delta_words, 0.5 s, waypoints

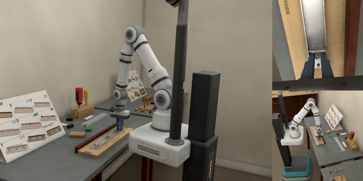R -85 552 1500, 0 100 0, -92 0 40, 13. Base. Camera 587, 1 20 98, 100 -3 0

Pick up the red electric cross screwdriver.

R up 14 tipaway 0
